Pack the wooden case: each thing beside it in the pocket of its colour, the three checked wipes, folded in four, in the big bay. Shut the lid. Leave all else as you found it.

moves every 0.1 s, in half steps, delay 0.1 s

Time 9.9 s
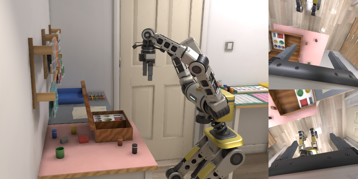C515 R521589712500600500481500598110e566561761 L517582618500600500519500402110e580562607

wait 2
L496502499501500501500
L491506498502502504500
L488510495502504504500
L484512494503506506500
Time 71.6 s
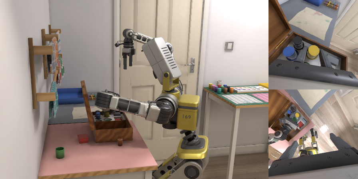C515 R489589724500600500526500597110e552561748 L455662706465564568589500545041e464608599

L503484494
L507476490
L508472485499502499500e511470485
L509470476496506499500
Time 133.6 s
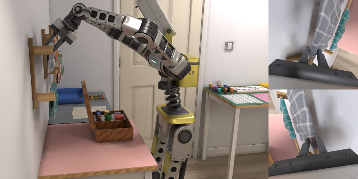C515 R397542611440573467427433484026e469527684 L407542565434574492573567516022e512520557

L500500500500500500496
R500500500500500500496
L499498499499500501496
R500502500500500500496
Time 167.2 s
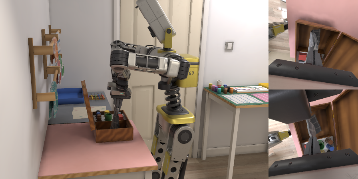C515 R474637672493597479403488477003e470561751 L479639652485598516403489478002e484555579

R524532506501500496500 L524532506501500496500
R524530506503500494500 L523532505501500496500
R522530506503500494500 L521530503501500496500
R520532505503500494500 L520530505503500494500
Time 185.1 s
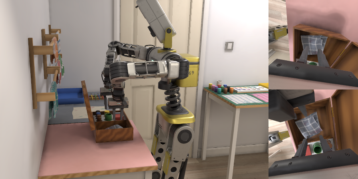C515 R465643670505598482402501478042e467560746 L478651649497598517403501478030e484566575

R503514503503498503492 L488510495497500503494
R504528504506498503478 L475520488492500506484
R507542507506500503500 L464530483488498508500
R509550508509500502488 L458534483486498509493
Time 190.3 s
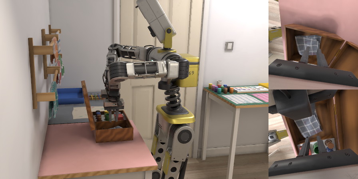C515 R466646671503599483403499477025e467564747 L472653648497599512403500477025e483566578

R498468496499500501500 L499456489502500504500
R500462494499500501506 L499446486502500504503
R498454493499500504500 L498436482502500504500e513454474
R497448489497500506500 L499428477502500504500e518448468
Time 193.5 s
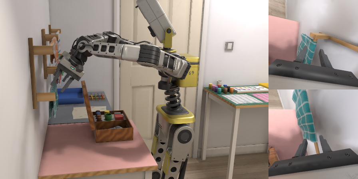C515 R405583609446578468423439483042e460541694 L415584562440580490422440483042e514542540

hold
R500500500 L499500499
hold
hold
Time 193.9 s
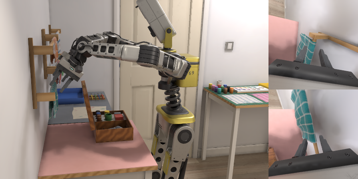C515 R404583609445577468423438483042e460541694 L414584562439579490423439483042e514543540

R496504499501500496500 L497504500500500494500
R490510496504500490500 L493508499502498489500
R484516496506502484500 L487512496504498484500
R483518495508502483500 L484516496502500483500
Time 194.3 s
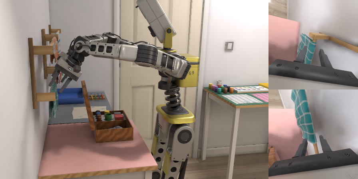C515 R402585608451582471419444482042e460544690 L413585562445583491419445481042e511543543

R484520494506502487500 L486518498501500484500
R486520495504500490500 L489516498501500490500
R489518498503500494500 L490516496500500494500
R491516498 L490516496500498497500
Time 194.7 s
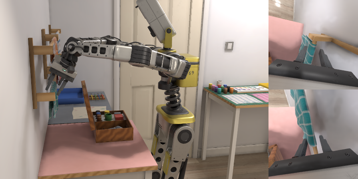C515 R399589607457587474414452481042e461548683 L410589561453588491414452481042e505544547

R493516499501500499500 L491514498
R493512499 L493512499501500499500
R496508499 L494508500
R497504500 L497504500
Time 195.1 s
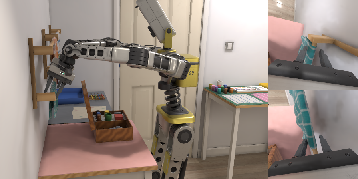C515 R398592607458587474414453480042e461550681 L408592561454588491414453480042e503546548

R497502500 L500502500
hold
hold
hold
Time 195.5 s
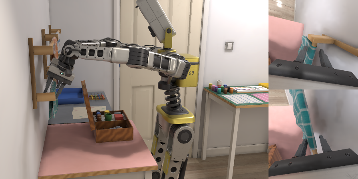C515 R398592607458587474414453480042e461550681 L408592561454588491414453480042e503546548

hold
R501500499500500500496 L500500500500500500496
hold
R500500500500500500496 L500500500500500500496
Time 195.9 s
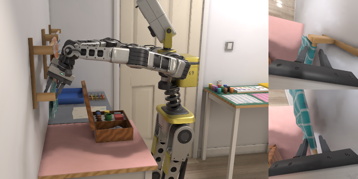C515 R398592607458587474414453480038e461550680 L408592561454588491414453480038e503546548

hold
R500500500500500500496 L500500500500500500496
R500500500
R500500500500500500496 L500500500500500500496
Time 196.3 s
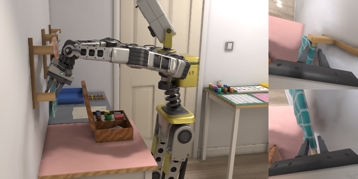C515 R398592607458587474414453480030e461550680 L408592561454588491414453480031e503546548

hold
R500500500500500500496 L500500500500500500496
hold
R499500501500500500496 L500500500500500500496
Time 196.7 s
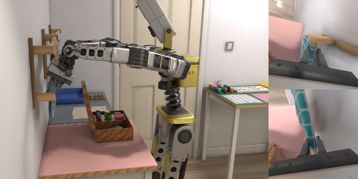C515 R398592607458587474414453480022e461550680 L408592561454588491414453480023e504546548

hold
R497498500500500500496 L496498499500500500496
hold
L496498499
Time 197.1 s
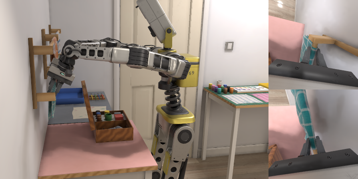C515 R398592607459587474414453480019e461550680 L409592561455589492413454480018e503546548

hold
L496498499499500501496
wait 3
R497496500 L497496500
R499494501 L499494499
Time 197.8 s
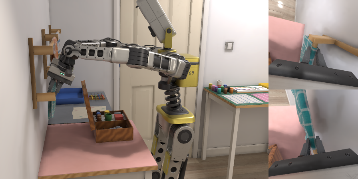C515 R398592607459587475414454480019e461550680 L409592561455589491413454480018e503546548

R500492500 L499492499
R500490500 L500490500
R500490500499500501496 L500488500500500503500
R499488501 L501486501
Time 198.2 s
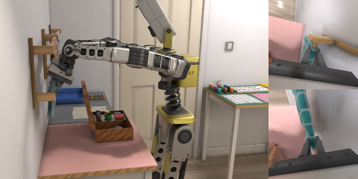C515 R399592607459588475414454480018e461549681 L409592561455589491413454480018e504545548

R501488501 L501486501
R501486501 L501486501
R500488503 L501488501
R500488503 L501488501
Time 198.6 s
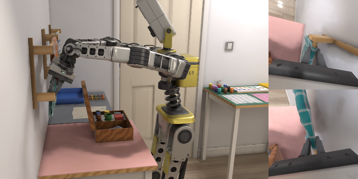C515 R399591607459587474414454480018e461549682 L410590561455589491414454480018e504545547

R501488501 L501488501
R501488501 L501488501
R501488501 L500490500
R499492501499502501496 L500496500500500500496
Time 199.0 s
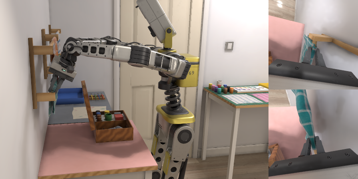C515 R400588607459587474414453480015e461548682 L410588561454588491414453480014e505544547

R497498500500500500496
L500500500500500500497
R497504500500500500497
L500502500500500500497
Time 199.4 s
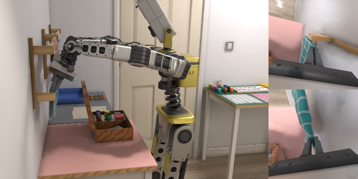C515 R400588607459587474414453481011e461547682 L411588561454588491414453480005e505544547

hold
hold
R499502499500500500497
R499500499500500500506
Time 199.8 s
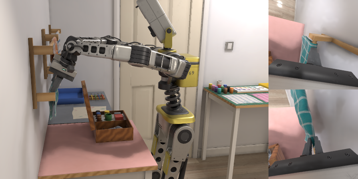C515 R400587607459587474414453481010e461547683 L411588562454588491414453480000e505544547

R499502499
hold
hold
hold
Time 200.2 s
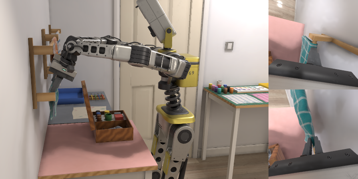C515 R400587607459587474414453481010e461547682 L411588562454588491414453480000e505544547

hold
hold
hold
hold
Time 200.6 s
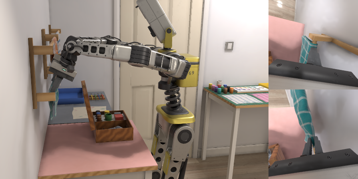C515 R400587607459587474414453481010e461547682 L411588562454588491414453480000e505544547

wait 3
R499502501500500500490 L500500500500500500538
hold
R497502500
hold
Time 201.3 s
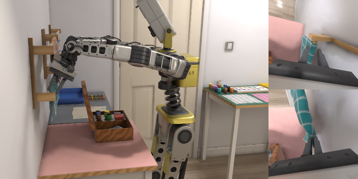C515 R400587607459587474414453481008e461547683 L411588562454588491414453480038e505544547

hold
L497502500
R500500500
R500498500 L497506500
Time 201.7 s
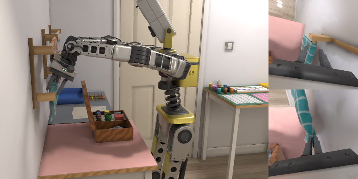C515 R400587607459587474414453481008e461547683 L411588562454588491414453480038e505544547

L496508499
R501496499 L496510499
L496510499
R503496500 L496510499
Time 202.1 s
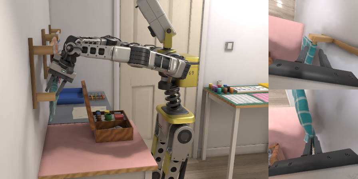C515 R401587607459587474414453481008e461547683 L410590561454588491414453480038e504545547

L496508499
L497506500
R500498500
hold
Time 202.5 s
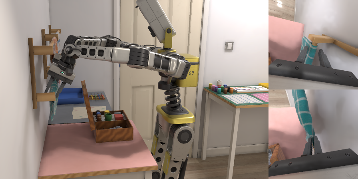C515 R401586607459587474414453481008e461547683 L409591561454588491414453480038e504546547

hold
hold
hold
hold
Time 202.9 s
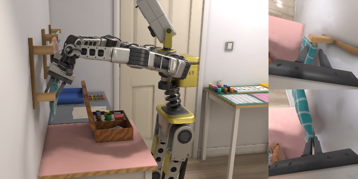C515 R401586607459587474414453481008e461547683 L409591561454588491414453480038e504546547

hold
hold
hold
hold
hold
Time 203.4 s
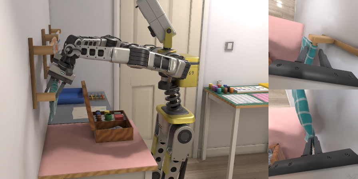C515 R401586607459587474414453481008e461547683 L409591561454588491414453480038e504546547

L500500500500500500462
hold
hold
hold
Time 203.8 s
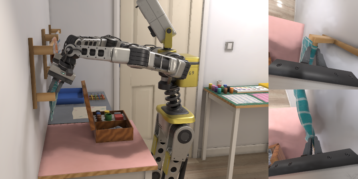C515 R401586607459587474414453481008e461547683 L409591561454588491414453480018e504546547

hold
hold
hold
hold
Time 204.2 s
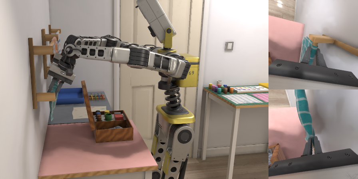C515 R401586607459587474414453481008e461547683 L409591561454589491414454480018e504546547

hold
hold
hold
hold
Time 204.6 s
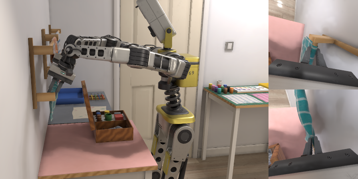C515 R401586607459587474414453481008e461547683 L409591561454589491414454480018e504546547

hold
hold
hold
L500496500
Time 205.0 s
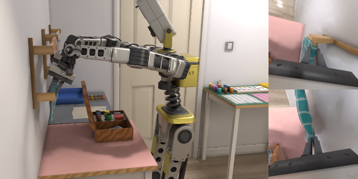C515 R401586607459587474414453481008e461547683 L409591561454589491414454480018e504546547

L500494500
L501492501
L501488501
L504486501
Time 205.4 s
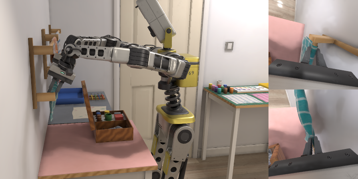C515 R401586607459587474414453481008e461547683 L409591561455589491414454480018e504545547

L504486501
L504484501
L506484503
L504484501
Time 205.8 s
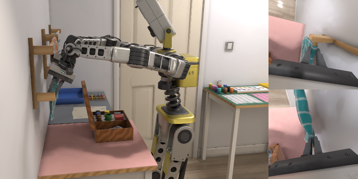C515 R401586607459587474414453481008e461547683 L410590561455589491413454480018e505545547

L504486501
L501492501
L497508497
hold
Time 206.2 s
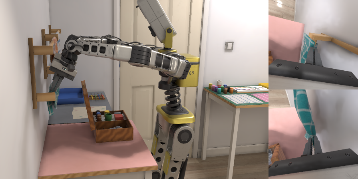C515 R401586607459587474414453481008e461546683 L410587562454588491414453480002e505544547

L504502498
L503502500
L503500500
hold
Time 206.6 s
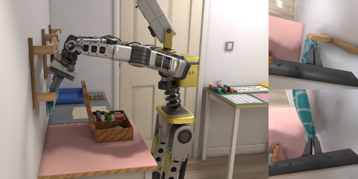C515 R401586607459587474414453481008e461547683 L411587562454588491414453480002e506544546

hold
hold
hold
hold
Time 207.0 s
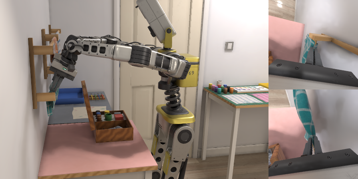C515 R401586607459587474414453481008e461547683 L411587562454588491414453480002e506544546

hold
hold
hold
hold
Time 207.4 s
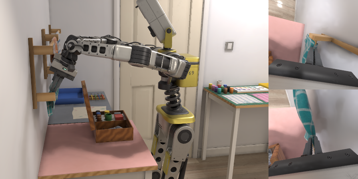C515 R401586607459587474414453481008e461547683 L411587562454588491414453480002e506544546

hold
hold
hold
hold
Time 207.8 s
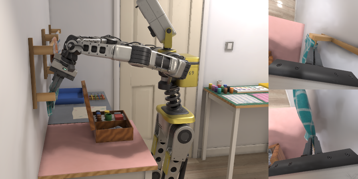C515 R401586607459587474414453481008e461547683 L411587562454588491414453480002e506544546

hold
L506500503
L513498504
L514500502
L514504502
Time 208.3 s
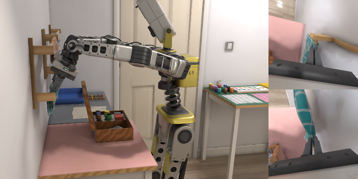C515 R401586607459587474414453481008e461547683 L413587562454588491414453480002e507544545

L511506502
L510506501
hold
L501502501500500500536
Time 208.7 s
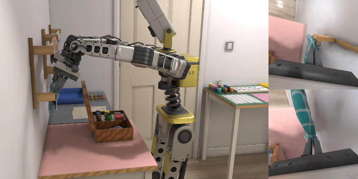C515 R401586607459587474414453481008e461547683 L415588562454588491414453480002e509544544

L500500500
hold
hold
hold
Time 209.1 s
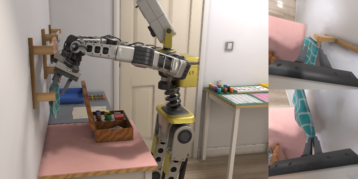C515 R401586607459587474414453481008e461547683 L415588562454588491414453480038e509544544

L500498500
L497494500
L490490499
L487490499
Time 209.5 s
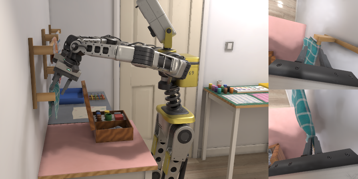C515 R401586607459587474414453481008e461547683 L415587562454588491414453480038e508544544

L489492498
L490494496
hold
L497500500
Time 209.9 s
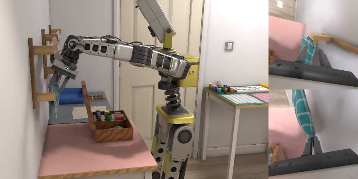C515 R401586607459587474414453481008e461547683 L413586562454588491414453480038e507543546

hold
hold
hold
hold
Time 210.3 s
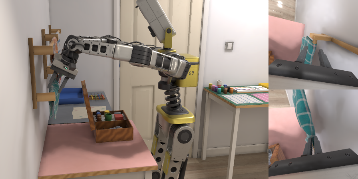C515 R401586607459587474414453481008e461547683 L412586562454588491414453480038e506544546

hold
hold
hold
hold
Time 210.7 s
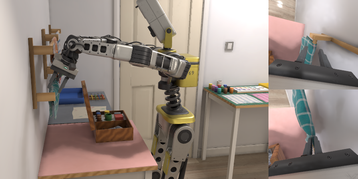C515 R401586607459587474414453481008e461547683 L412586562454588491414453480038e506544546

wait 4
L497506500
L494512500
L491516498
L491516498
